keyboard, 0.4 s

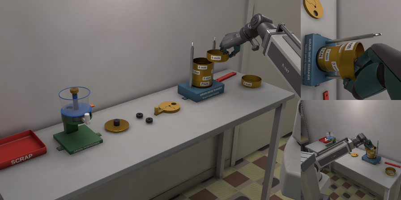R 357 544 1584, 10 83 54, -98 0 18, 0, tips 17 43 120, 21 55 121, 4 56 121, -12 68 119, -28 76 107. Camera 765, 0 44 90, 100 0 0

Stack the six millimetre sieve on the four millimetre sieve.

> a46 f8 w21 i3 e16 l1
